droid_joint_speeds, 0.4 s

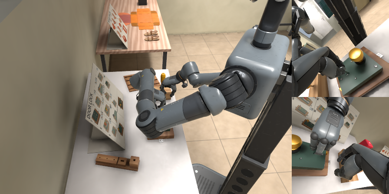R joints -1 26 -49 125 -10 -76 45, 424 -55 143, 1 1 -100, 98 18 1, 24, tips 17 26 124, 25 67 125, 6 67 125, -13 40 67. L joints 44 39 -60 97 96 -84 -90, 428 53 118, 0 -4 -100, 83 55 -2, 0, tips 17 -38 124, 24 -53 126, 6 -52 123, -14 -43 56. Torso joints 847. Base. Camera 22 803 1005, 40 -61 -69, -84 -54 -1

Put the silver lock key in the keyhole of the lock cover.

[0.00, 0.00, 0.00, 0.00, 0.00, 0.00, 0.00, 0.74, 0.000, 0.000, 0.000, 0.000, 0.000, 0.000, 0.000, 0.000, 0.000, 0.000, 0.000, 0.000, 0.00, -0.01, -0.01, -0.02, -0.01, 0.01, -0.01, 1.00, 0.000, 0.000, 0.000, 0.000, 0.000, 0.000, 0.000, 0.000, 0.000, 0.000, 0.000, 0.000, 0.000, 0.000, 0.000, 0.000]
